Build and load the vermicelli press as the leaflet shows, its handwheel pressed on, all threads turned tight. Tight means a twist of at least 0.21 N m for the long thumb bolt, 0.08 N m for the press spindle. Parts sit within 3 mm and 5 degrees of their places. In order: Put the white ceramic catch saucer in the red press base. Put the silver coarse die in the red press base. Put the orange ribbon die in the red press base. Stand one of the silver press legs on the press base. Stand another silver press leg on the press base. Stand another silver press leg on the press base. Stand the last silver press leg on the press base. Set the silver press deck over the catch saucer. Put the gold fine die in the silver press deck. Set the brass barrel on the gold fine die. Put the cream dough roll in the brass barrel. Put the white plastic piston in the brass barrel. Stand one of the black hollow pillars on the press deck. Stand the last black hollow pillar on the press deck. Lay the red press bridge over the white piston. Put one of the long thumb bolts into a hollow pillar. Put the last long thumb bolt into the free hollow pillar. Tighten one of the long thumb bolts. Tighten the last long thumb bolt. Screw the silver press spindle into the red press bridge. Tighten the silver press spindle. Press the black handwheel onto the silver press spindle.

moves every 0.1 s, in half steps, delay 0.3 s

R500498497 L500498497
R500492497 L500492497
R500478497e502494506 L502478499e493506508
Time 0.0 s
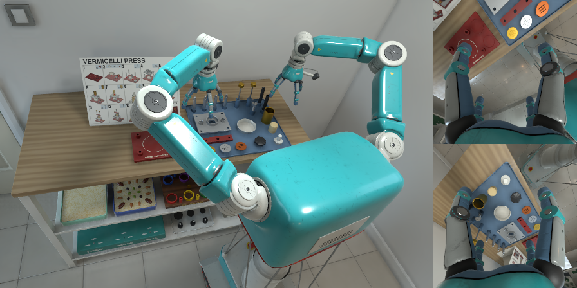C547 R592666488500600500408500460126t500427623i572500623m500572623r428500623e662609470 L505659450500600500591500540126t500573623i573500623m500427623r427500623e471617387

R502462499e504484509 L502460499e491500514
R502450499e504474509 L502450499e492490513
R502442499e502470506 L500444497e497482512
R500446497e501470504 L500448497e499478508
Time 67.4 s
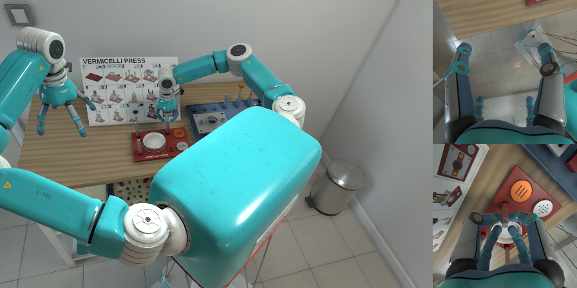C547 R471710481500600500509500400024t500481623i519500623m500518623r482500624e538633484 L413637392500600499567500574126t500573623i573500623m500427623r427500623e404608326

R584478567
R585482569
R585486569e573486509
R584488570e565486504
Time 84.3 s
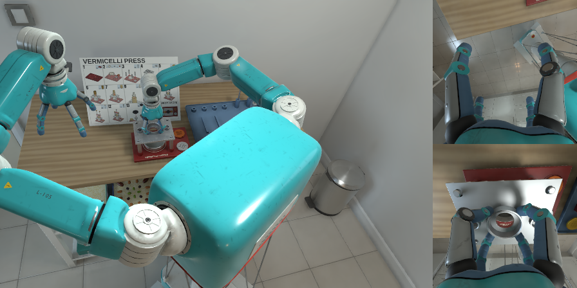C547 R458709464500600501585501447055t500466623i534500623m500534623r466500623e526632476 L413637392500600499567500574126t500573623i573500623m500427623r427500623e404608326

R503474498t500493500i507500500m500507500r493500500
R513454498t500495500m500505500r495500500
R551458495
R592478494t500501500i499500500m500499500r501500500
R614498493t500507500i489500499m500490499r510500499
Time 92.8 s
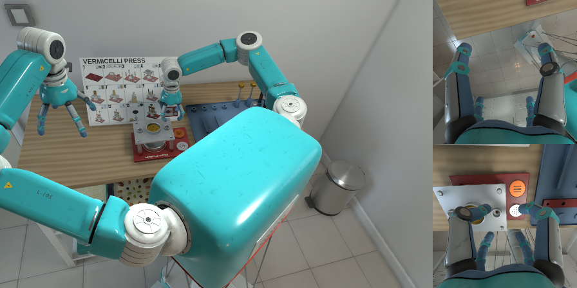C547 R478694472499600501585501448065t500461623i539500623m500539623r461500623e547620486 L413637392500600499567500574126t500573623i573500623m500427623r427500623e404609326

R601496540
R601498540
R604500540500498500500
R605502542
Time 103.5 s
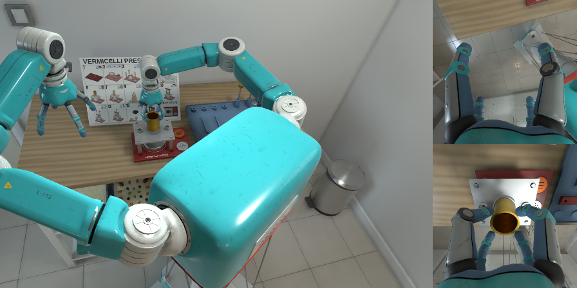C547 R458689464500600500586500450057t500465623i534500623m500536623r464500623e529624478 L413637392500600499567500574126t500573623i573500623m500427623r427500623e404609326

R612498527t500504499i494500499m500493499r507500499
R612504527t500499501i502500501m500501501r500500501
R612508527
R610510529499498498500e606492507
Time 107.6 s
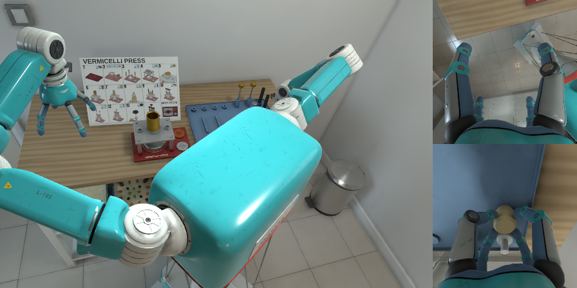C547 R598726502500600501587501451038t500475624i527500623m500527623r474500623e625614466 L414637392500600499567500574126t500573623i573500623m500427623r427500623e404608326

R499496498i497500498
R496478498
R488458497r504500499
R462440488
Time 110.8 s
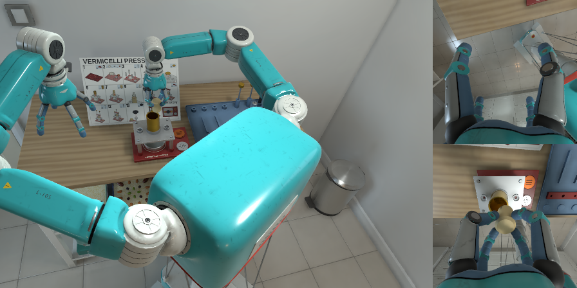C547 R460674464500600501587500450034t500478623i524500623m500525623r476500623e533615479 L413637392500600499567500574126t500573623i573500623m500427623r427500623e404608326

hold
hold
R502498499
hold
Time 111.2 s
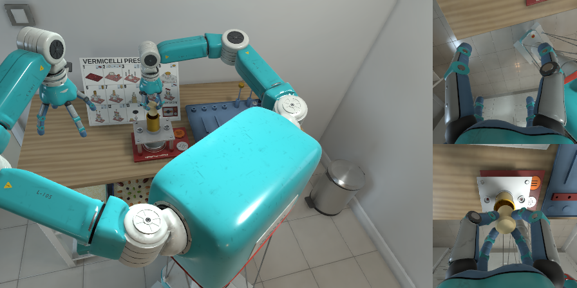C547 R458677464499600501587501450034t500478623i524500623m500525623r476500623e529617477 L413637392500600499567500574126t500573623i573500623m500427623r427500623e404608326

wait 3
R499504498
R497514500
R499518498
R500518497
R502524499
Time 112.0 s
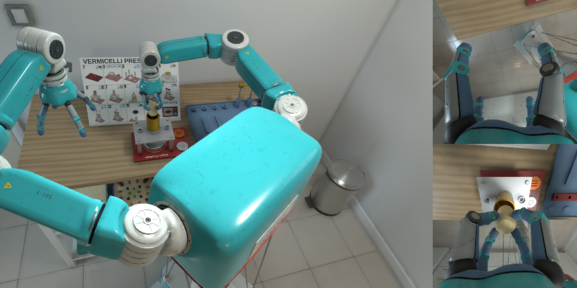C547 R458678464499600501587501450034t500478623i524500623m500525623r476500623e529618477 L413637392500600499567500574126t500573623i573500623m500427623r427500623e404608326

R502532499
R502530499
R502522499
R502510499
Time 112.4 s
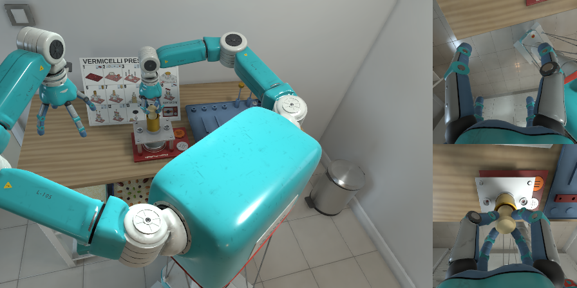C547 R457683464499600501587501450034t500478623i524500623m500525623r476500623e529621477 L413637392500600499567500574126t500573623i573500623m500427623r427500623e404608326

hold
hold
R502498499t500502500i498500500m500497500
R502500499t500501500i499500500m500499500r501500500
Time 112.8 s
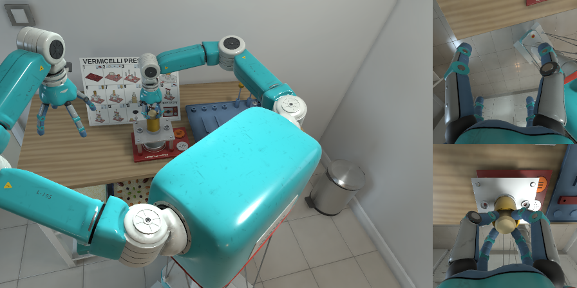C547 R457689464499600501587501450034t500478623i524500623m500525623r476500623e528623477 L413637392500600499567500574126t500573623i573500623m500427623r427500623e404608326

Rt500499500i501500500m500501500r499500500
Rt500498500i502500500m500502500r498500500
Rt500496500i504500500m500504500r496500500
Rt500496500i505500500m500505500r495500500
Rt500487500i512500500m500514500r488500500
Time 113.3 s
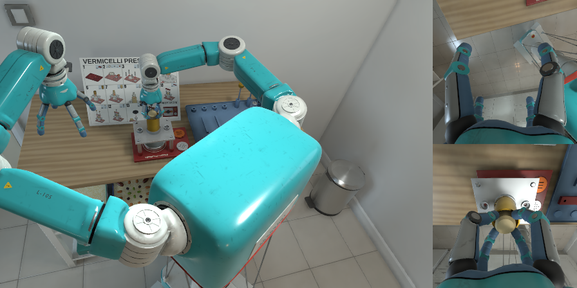C547 R457689464499600501587501450034t500477624i525500623m500525623r476500623e528624477 L413637392500600499567500574126t500573623i573500623m500427623r427500623e404608326

Ri509500500m500515500
Rm500508500
Rm500501500
hold
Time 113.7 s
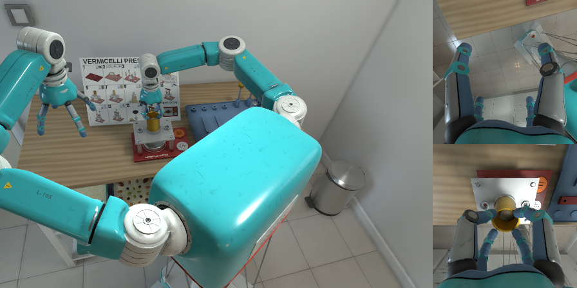C547 R457689464499600501587501450046t500471624i530500623m500531623r470500623e528624477 L413637392500600499567500574126t500573623i573500623m500427623r427500623e404608326

Ri501500500
R502498499
R502506499
R503514500t500505500i496500500m500495500r505500500
R503516500t500506500i495500500
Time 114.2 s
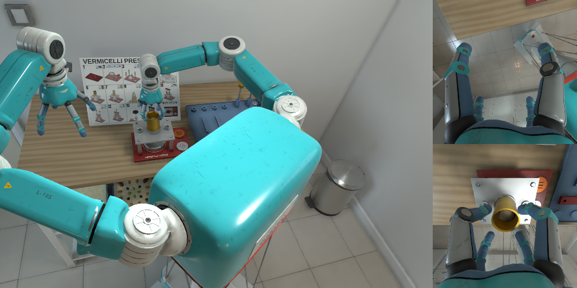C547 R457689464499600501587501450062t500463624i537500623m500538623r463500623e528624477 L413637392500600499567500574126t500573623i573500623m500427623r427500623e404608326

R503514500t500506500m500494500r505500500
Rt500506500i495500500m500494500r506500500
Rt500506500i495500500m500494500r505500500
R499496496t500501499i495500500m500499499r500500499
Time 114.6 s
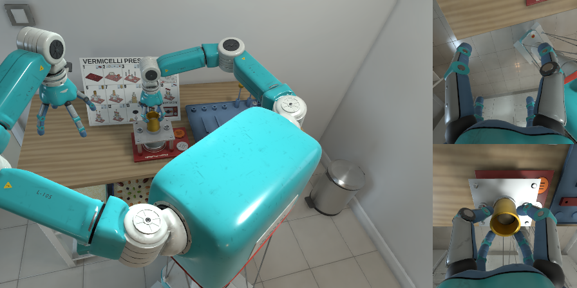C547 R458692464499600501587501450053t500467624i534500623m500534623r466500623e528625477 L413637392500600499567500574126t500573623i573500623m500427623r427500623e404608326

R496496495t500503499i499500500m500496499r503500499
Rt500508497i492500498m500489497r510500497
Rt500508498
Rt500502499i497500499m500497499r502500499
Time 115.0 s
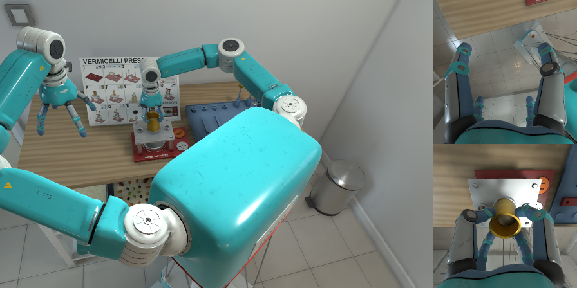C547 R458693464499600501587501450050t500470624i531500623m500532624r468500623e528626477 L413637392500600499567501574126t500573623i573500623m500427623r427500623e404608326

R500498497t500498500i501500500m500501500r498500500
Rt500496500i503500500m500503500r496500500
R502496499t500496500i504500500m500504500r495500500
R502484499t500495500i504500500m500505500r494500500
R502474499t500495500i505500500m500503500r496500500
R502478499i503500500r499500500
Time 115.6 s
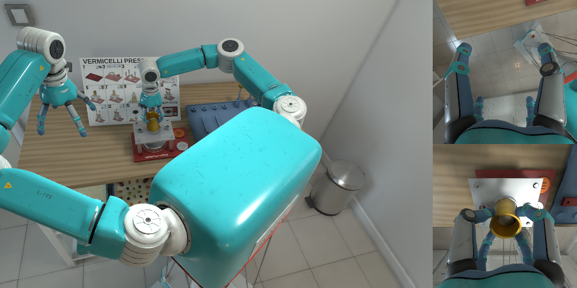C547 R457693464499600501587501450052t500469623i532500623m500534624r467500623e527626477 L413637392500600499567501574126t500573623i573500623m500427623r427500623e404608326

hold
hold
hold
hold
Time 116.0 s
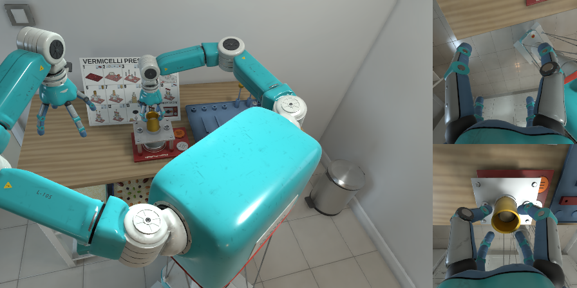C547 R457690464499600501587501450061t500463623i537500623m500537624r462500623e528624477 L413637392500600499567500574126t500573623i573500623m500427623r427500623e404608326

R510476500
R524456502
R558456508e553466525
R591472510t500505500i495500500m500495500r504500500e582470537
R611484513t500512500i487500500m500487500r512500500e601476540
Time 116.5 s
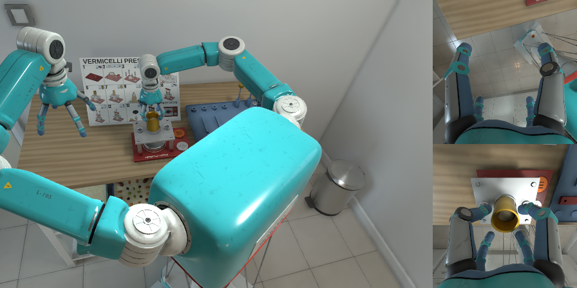C547 R458688464500600501587501450062t500462623i537500623m500537624r463500623e528623477 L413637392500600499567500574126t500573623i573500623m500427623r427500623e404608326

R615496515t500513500r512500500e605488535
R613502516499500498500t500506500i494500500m500494500r506500500e606488527
R609506514t500505498i492500497m500492497r507500498
R611510513t500503500i497500500m500496500r503500500
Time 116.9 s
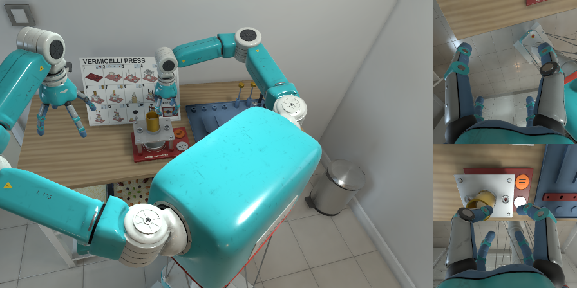C547 R474682466499600501587502450053t500467624i533500624m500533624r466500623e544617484 L413637392500600499567500574126t500573623i573500623m500427623r427500623e404608326

R611512513t500504499i495500499m500494499r505500499
R612514515t500507498i491500497m500491497r509500497
R612514515t500501500i498500500m500498500r501500500
R612518515t500498501i502500501m500503501r499500501
